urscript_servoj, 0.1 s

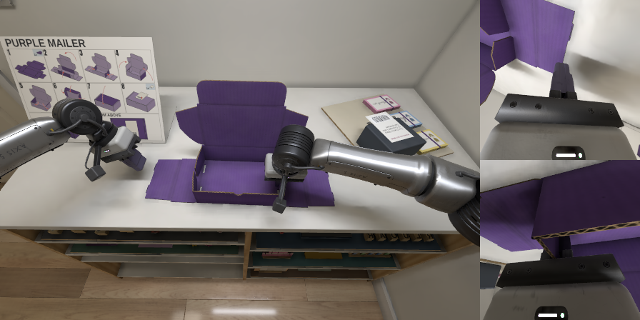R joints 87 30 -94 99 -105 81 -107, 561 -104 22, 21 -1 -98, 4 100 0, 3. L joints 91 52 -95 87 -68 73 -151, 581 276 64, -1 -41 -91, 5 91 -41, 0. Torso joints 360. Base. Head 1 52. Camera 236 1 523, 62 1 -79, 2 -100 0
servoj([1.5254, 0.5225, -1.6409, 1.7259, -1.8258, 1.4182, -1.8705]) # right
rq_move(248) # right
servoj([1.5945, 0.9004, -1.6547, 1.5143, -1.1900, 1.2787, -2.6410]) # left
rq_move(255) # left
set_torso([0.360])
set_base([0.000, 0.000, 0.0000])
set_head([0.0155, 0.9087])

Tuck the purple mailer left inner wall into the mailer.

servoj([1.5131, 0.5225, -1.6499, 1.7248, -1.8378, 1.4095, -1.8606]) # right
rq_move(254) # right
servoj([1.5339, 0.9376, -1.6172, 1.4659, -1.1087, 1.2648, -2.7515]) # left
rq_move(254) # left
set_head([0.0175, 0.9073])
